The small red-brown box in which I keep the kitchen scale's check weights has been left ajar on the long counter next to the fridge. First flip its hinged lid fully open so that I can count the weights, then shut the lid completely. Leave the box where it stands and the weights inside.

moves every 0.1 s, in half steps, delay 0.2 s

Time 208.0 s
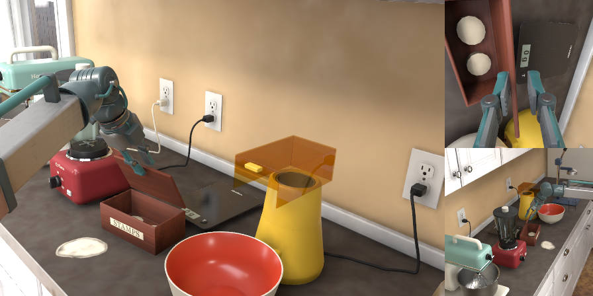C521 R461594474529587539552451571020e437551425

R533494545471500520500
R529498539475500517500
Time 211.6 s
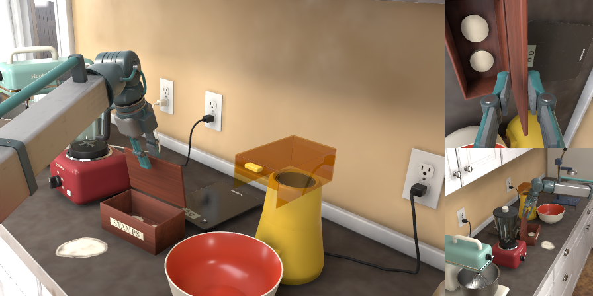C521 R462593476522593530554462575020e444546435

R462540448536500472500
R465546452538500473500
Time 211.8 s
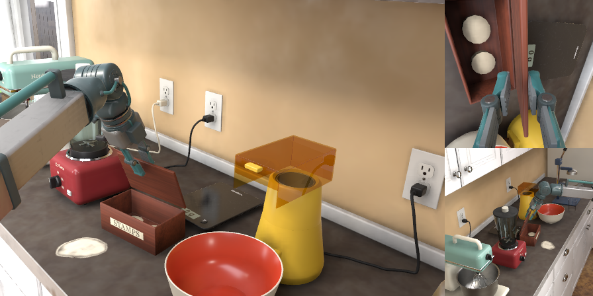C521 R459595471529587540551451570020e437551425

R467550455538500473500
R471554461536500474500
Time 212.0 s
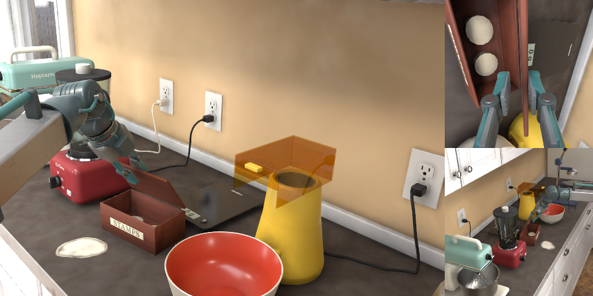C521 R456599467535580548547440565020e431557415

R477556468533500475500
R482558477532500477500
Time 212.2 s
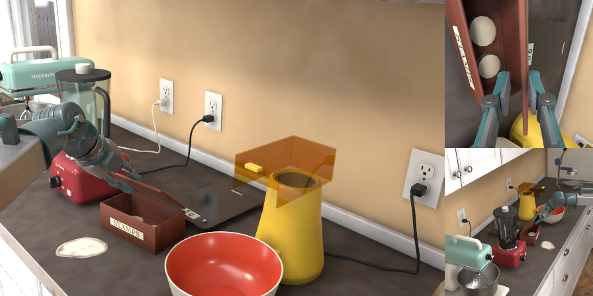C521 R453603463541571557542430557020e425566406

R488556484529500478500
R491550490525498483500
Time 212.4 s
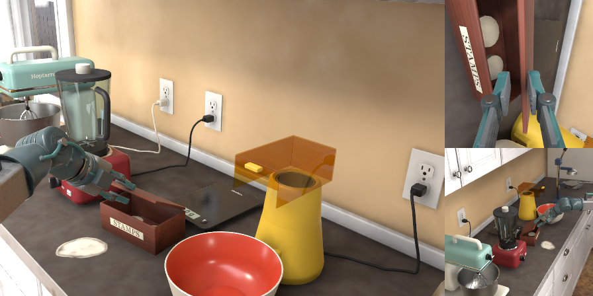C521 R451607460546562563537422550020e421574399

R493542495520498485500
R496530498516500489500
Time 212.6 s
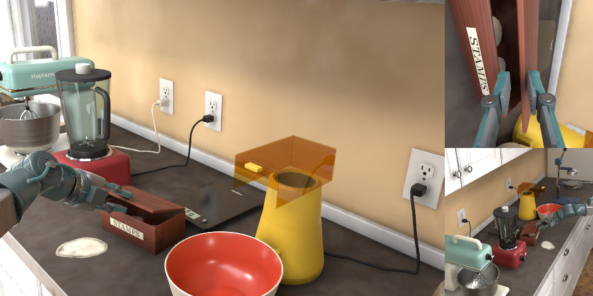C521 R450612458550553568531415543020e418583395

R498522499510500491500
R500514500507500494500
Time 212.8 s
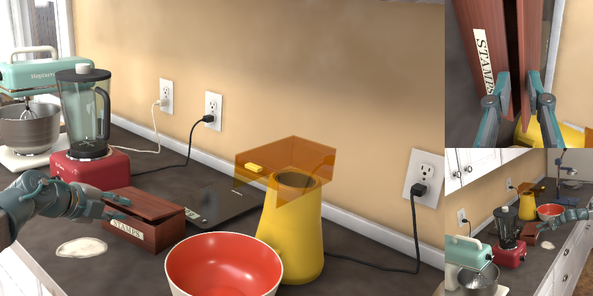C521 R449616458552546572527411537020e417589392

R500510500
R500508500503500499500
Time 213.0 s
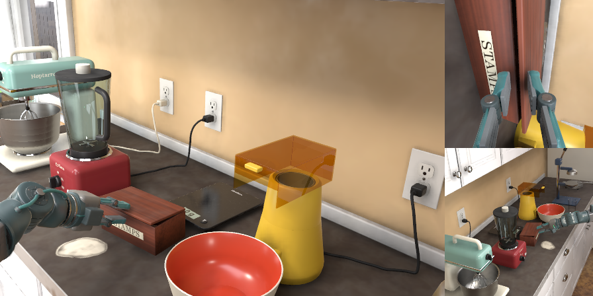C521 R449618458553542574525409534020e416593391

R500506500503500499500
hold
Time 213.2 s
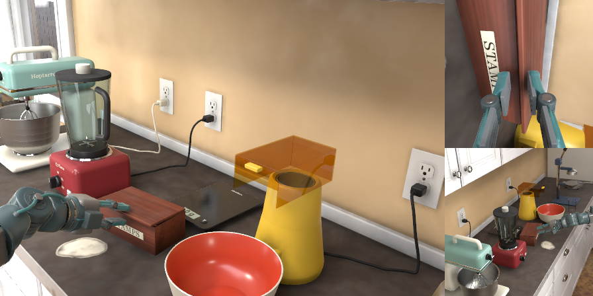C521 R449619458554540574523408533020e416595391

R501504498
R501504498501500498500
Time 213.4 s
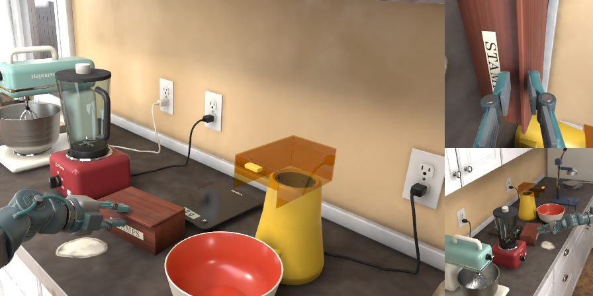C521 R449619458554539574523408532020e415595391

hold
R502502501
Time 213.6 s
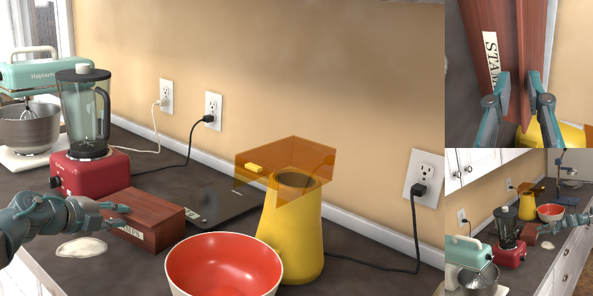C521 R449620458554539575523408531020e415596391

R502502501503500499500
hold
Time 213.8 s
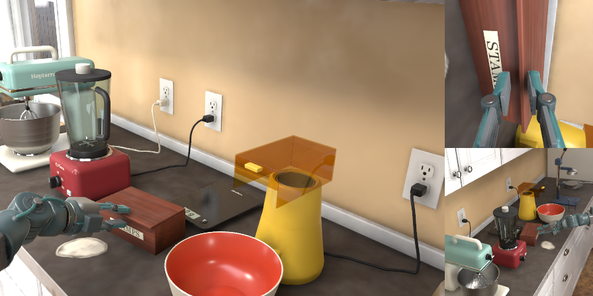C521 R449620458554538575522408531020e415596390

R500504500
hold
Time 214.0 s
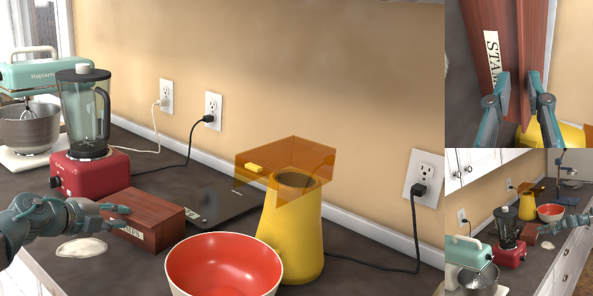C521 R449620458554538575522408531020e415597390

hold
hold
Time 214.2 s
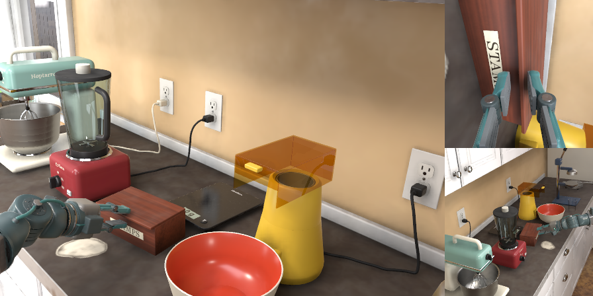C521 R449620458554537575522407530020e415597390

R495498496500500500507
R490494487500500500530
R479488473
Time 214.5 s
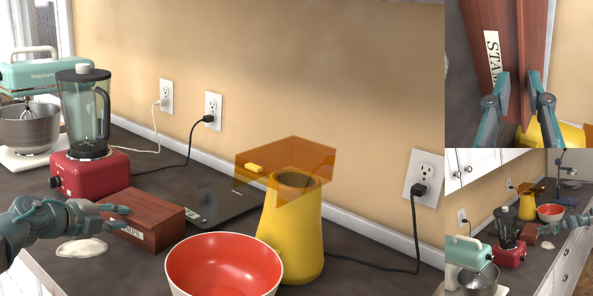C521 R449620458554537575522407530021e415597390

R470478458500500500540
R459462445500500500540
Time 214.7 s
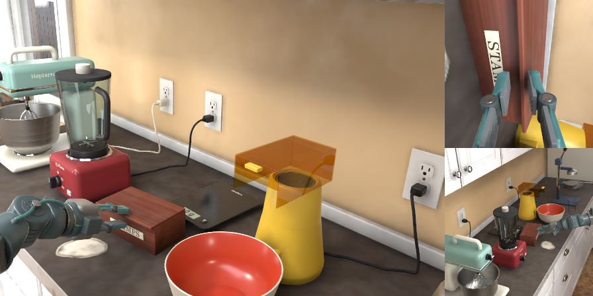C521 R449620457554537575522407530024e415597389

R452448435500500500540
R450434434500500500535
